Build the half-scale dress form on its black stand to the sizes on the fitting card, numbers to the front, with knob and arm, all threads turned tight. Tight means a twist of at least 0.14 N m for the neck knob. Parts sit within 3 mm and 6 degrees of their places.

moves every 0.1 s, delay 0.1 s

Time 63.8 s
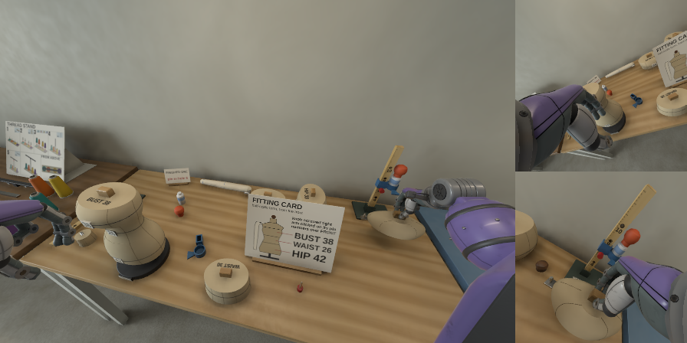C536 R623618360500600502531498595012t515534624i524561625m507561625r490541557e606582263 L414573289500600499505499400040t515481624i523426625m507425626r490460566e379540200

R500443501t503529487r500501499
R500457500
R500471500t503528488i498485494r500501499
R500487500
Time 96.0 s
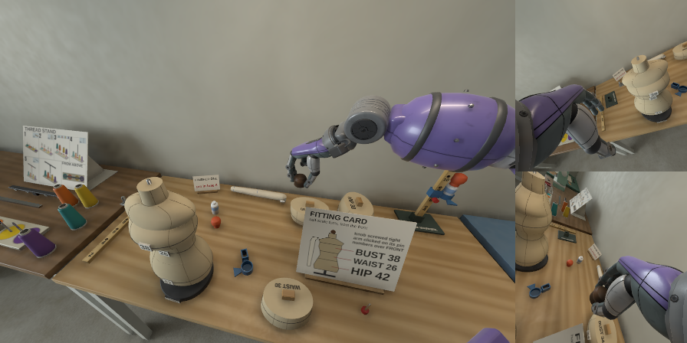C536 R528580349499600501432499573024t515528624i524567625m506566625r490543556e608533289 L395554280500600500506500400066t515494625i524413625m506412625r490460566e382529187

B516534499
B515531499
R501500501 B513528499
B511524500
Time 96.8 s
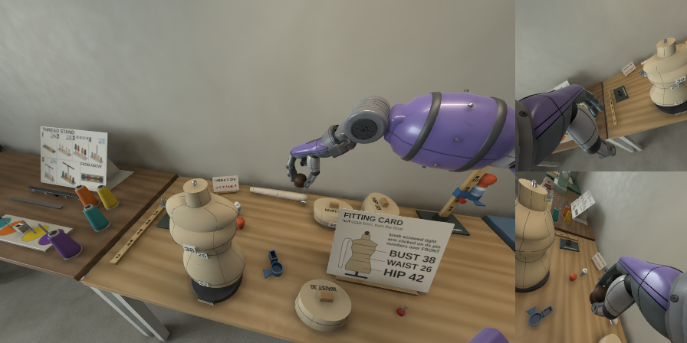C536 R528580349499600501432499573024t515528624i524567625m506566625r490543556e608533289 L395554280500600500506500400066t515494625i524413625m506412625r490460566e382529187

hold
hold
hold
Rt499512497
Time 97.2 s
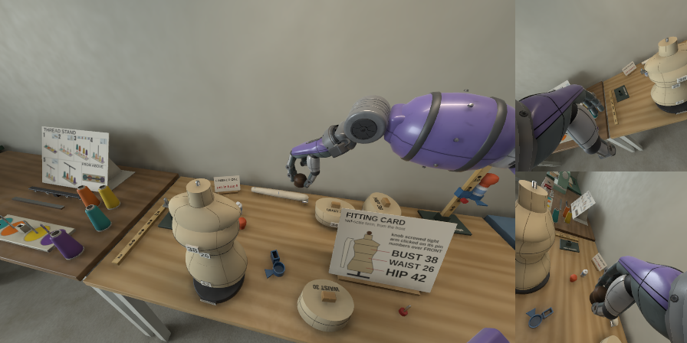C536 R528580349499600501432498573024t515528624i524567625m506566625r490543556e608533289 L394554280500600500506500400066t515494625i524413625m506412625r490460566e381529187

hold
hold
hold
R491496496500499500500
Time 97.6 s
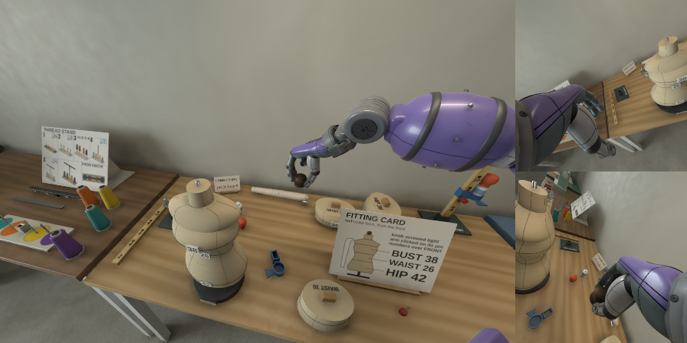C536 R528580349499600501432498573024t514528624i524567625m506567625r490543556e608533289 L395554280500600500506500400066t515494625i524413625m506412625r490460566e381529187

R480491493500496500500
R467485488500488500500
R460482486500481500500
R460481485500475500500
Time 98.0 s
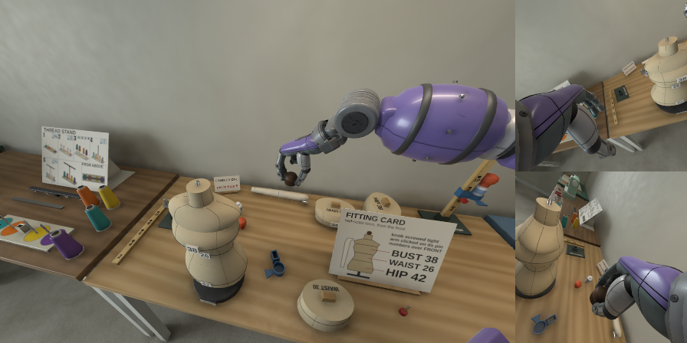C536 R517575345499600501422499562024t514528624i524567625m506567625r490543556e603530295 L395554280500600500506500400066t515494625i524413625m506412625r490460566e382529187

R462481486500471500500
R465483487500469500500t501512497e476489520
R468484488500468501500e475490519
R468484488500467501500e472493520
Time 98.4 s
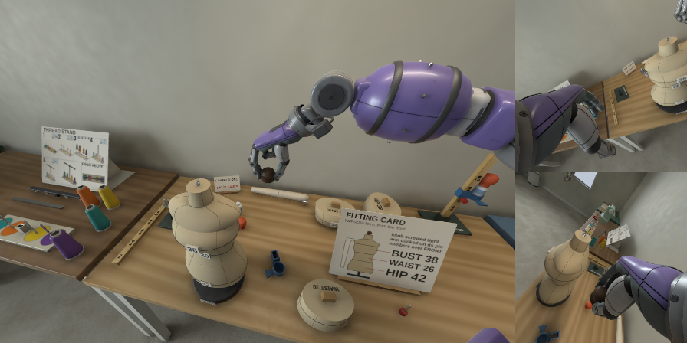C536 R502567339499600501403499523024t514528624i524567625m506567625r490543556e593526303 L395554280500600500506500400066t515494625i524413625m506412625r490460566e381529187

R469484489500468500500e468495521
R469485489500468500500e464495521
R468484489500468500500e460494520
R466484488500469500500e455493519
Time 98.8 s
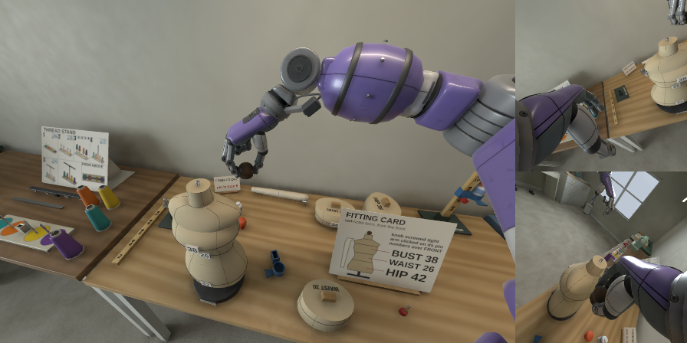C536 R489561334499600500403499477024t514528624i524567625m506567625r490543556e578524311 L394554281500600500506500400066t515494625i524413625m506412625r490460566e381529187

R464484486500471500500
R458483484500473500500
R456484484500477500500
R465492487500486500500t502512497i499494498
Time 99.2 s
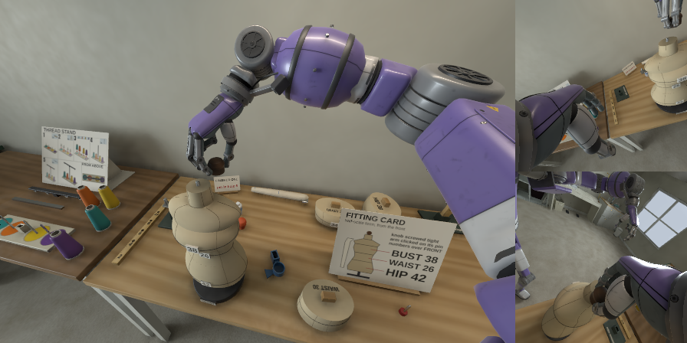C536 R472554327499600499419499442024t514528624i524567625m506567625r490543556e557521317 L394554280500600500506500400066t515494625i524413625m506412625r490460566e381529187

R479500492500495500500e479497502
R491508497e492500501
R498511499500500501500e500503501
R501509500
